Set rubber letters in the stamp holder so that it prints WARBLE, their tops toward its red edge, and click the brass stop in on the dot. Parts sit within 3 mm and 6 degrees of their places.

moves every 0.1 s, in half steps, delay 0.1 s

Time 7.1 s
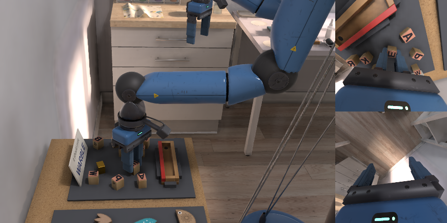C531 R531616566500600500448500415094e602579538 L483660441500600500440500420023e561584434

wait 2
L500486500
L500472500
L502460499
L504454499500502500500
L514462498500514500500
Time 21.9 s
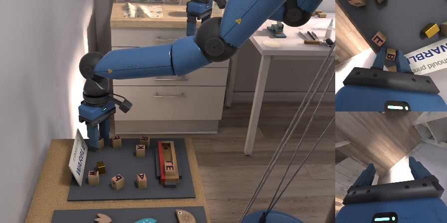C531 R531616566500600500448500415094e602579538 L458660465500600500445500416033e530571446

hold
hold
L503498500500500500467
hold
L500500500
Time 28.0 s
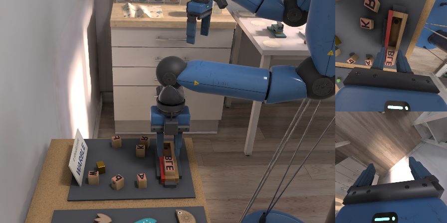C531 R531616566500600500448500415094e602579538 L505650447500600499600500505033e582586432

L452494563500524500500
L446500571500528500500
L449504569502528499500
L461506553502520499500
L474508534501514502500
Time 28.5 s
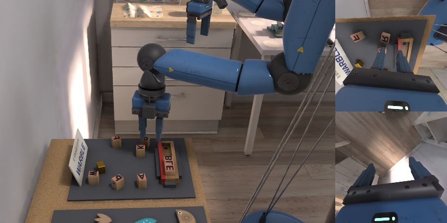C531 R531616566500600500448500415094e602579538 L492650464501600499598499482033e565585437

L488504516
L497500505
hold
hold
hold
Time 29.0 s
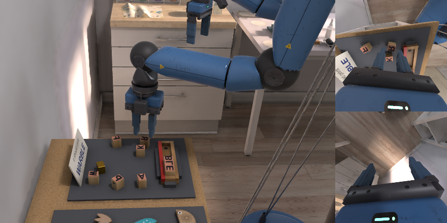C531 R531616566500600500448500415094e602579538 L489651467500600500597500478033e563585438

hold
L502510499
L502522499
L499530498
L499530498
L500524500
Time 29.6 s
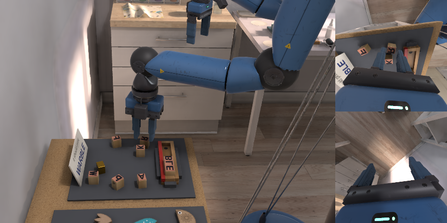C531 R531616566500600500448500415094e602579538 L489657467500600500597500478033e563584439

L500516500
L500508500
hold
hold
L501500502500500500467
hold
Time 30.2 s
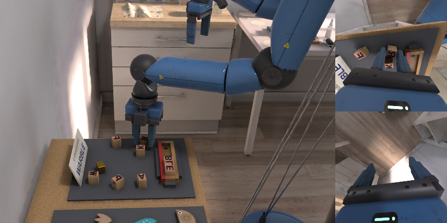C531 R531616566500600500448500415094e602579538 L489660467500600500597500478033e562584439

L500500500
hold
hold
hold
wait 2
L500486500
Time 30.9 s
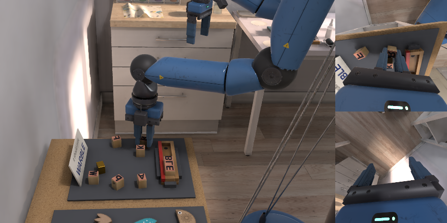C531 R531616566500600500448500415094e602579538 L489660467500600500597500478023e562584439

L500472500
L502462499
L502456499500502500500
L505462496500514500500
L508472493499532498500
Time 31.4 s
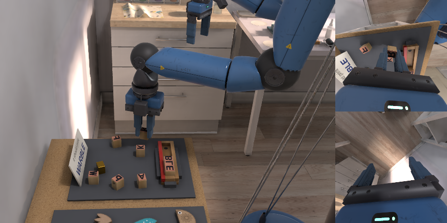C531 R531616566500600500448500415094e602579538 L490650467500600500596500473023e564585438

L511482488499556498500
L515490484500576500500
L518496481500588500500
L520498480500596500500
L520500480500600500500
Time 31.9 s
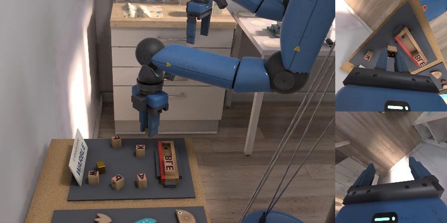C531 R531616566500600500448500415094e602579538 L494647462500600500554500416023e569585436

L520500480500600500500
L520500480500600500500
L520500480499600498500
L520500480499600498500
L521500479500600500500
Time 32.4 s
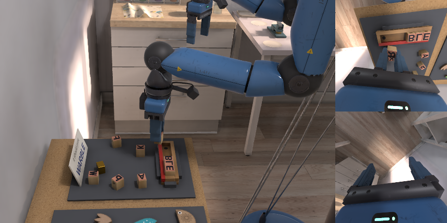C531 R531616566500600500448500415094e602579538 L499647457500600500462500408023e576586433

L521500479500598500500
L521500482500598500500
L518500481500594500500
L517502483500584500500
L514504488500564500500
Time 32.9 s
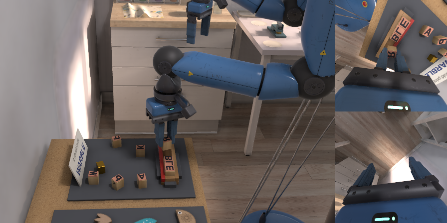C531 R531616566500600500448500415094e602579538 L505648452500600500404500472023e582586432

L509506492500542500500
L503504495500520500500
L502502499500506500500
hold
hold
L500512500
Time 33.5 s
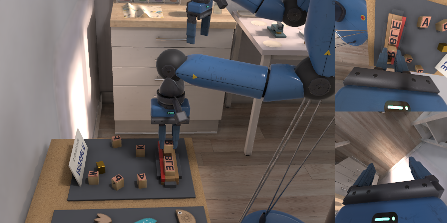C531 R531616566500600500448500415094e602579538 L506649451500600500400500492023e584585431

L500526500
L500526500
L500522500
L500520500
L500518500
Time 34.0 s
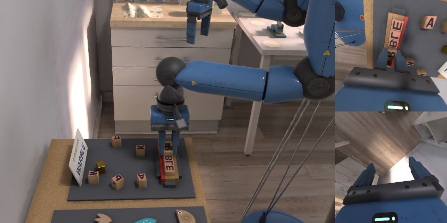C531 R531616566500600500448500415094e602579538 L506655451500600500400500492023e583586432

L502514496
L500508494
L500502497500502500500
L502502499
hold
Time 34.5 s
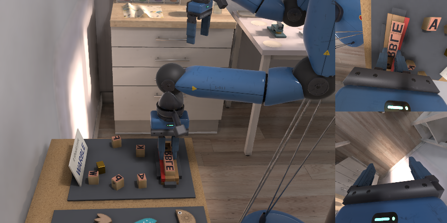C531 R531616566500600500448500415094e602579538 L506657450500600500400500493023e583585432

hold
L500502500500500500510
hold
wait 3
L500500500
hold
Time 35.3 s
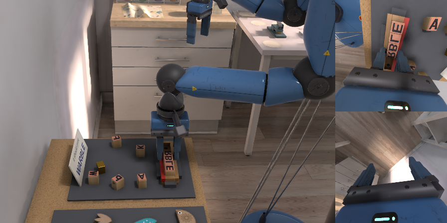C531 R531616566500600500448500415094e602579538 L506658450500600500400500493033e583586432

hold
hold
L502490499
L500480500
L500472500
L499468498500496500500
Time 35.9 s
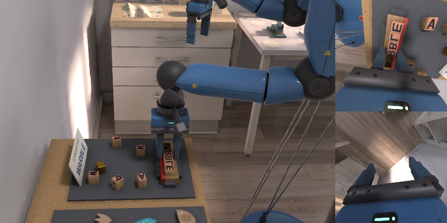C531 R531616566500600500448500415094e602579538 L506654450500600500400500493033e584585432

L496474493500484500500
L490484485500468500500
L479490476500444500500
L471494464499422498500
L466498458499406498500
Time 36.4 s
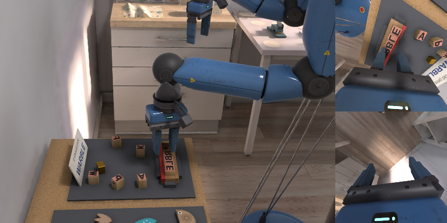C531 R531616566500600500448500415094e602579538 L502649444500600500412500452033e581586433

L465500457500400500500
L465498454500398500500
L465498454500398500500
L467502457498404501500
L470504463498414501500
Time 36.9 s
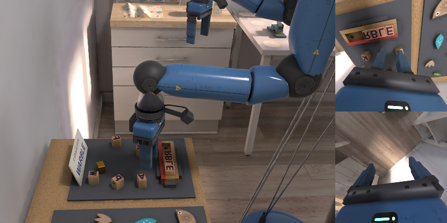C531 R531616566500600500448500415094e602579538 L492650432500600500489500401033e572586433

L478508472500434500500
L484510482500456500500
L492506491500478500500
hold
hold
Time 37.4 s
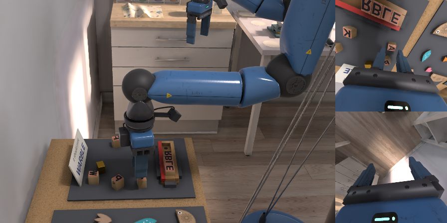C531 R531616566500600500448500415094e602579538 L488651427500600500525500403033e568585432

hold
hold
hold
L501502502
hold
hold
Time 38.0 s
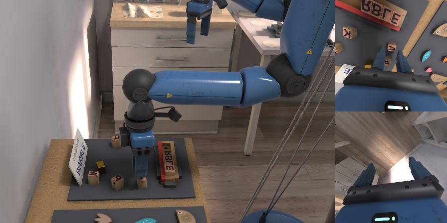C531 R531616566500600500448500415094e602579538 L489652428500600500525500403033e568585433

L502498499
hold
L500506500
L500516500
L500526500
L499530498
L500528500
